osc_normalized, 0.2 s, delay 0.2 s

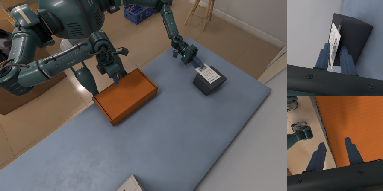R 418 -69 915, 6 1 -100, 100 -4 6, 40. L 632 353 856, 98 -11 -14, -14 3 -99, 22. Base. Camera 815 -220 1476, -37 31 -88, 66 75 -1

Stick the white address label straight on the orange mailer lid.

[0.000, 0.000, 0.000, 0.000, 0.000, 0.000, 0.27, 0.000, 0.000, -0.005, 0.000, 0.000, 0.000, 0.60, 0.000, 0.000, 0.000]
